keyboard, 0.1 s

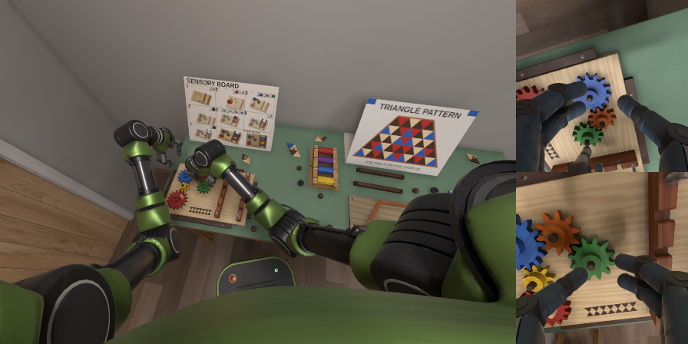R -219 757 376, -1 100 -1, 97 0 -23, 28, tips 0 -23 145, 12 22 146, -12 23 146. L -348 713 462, 0 100 0, 51 0 86, 31, tips 0 25 146, 12 -23 147, -12 -24 147. Base. Camera 838, 0 88 48, 100 0 0

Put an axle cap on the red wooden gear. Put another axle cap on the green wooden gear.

R> d27 r3 e2 z2 L> d27 s5 e2 x1
